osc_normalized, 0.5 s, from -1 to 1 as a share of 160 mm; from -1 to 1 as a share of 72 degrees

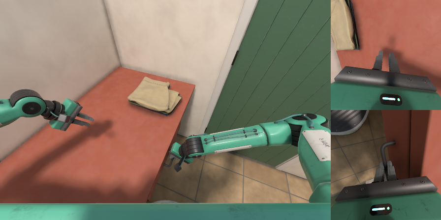R 417 -43 743, 16 38 -91, 34 84 41, 10. L 485 338 974, 31 -39 -87, -68 55 -49, 17. Base. Head 0 48. Camera 132 -1 1443, 67 0 -75, 0 -100 0

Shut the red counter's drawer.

[-0.010, -0.020, -0.001, -0.002, 0.001, 0.001, 0.55, 0.002, 0.006, -0.003, 0.000, 0.000, 0.000, 0.70, 0.001, 0.002, 0.001, 0.000, 0.000]
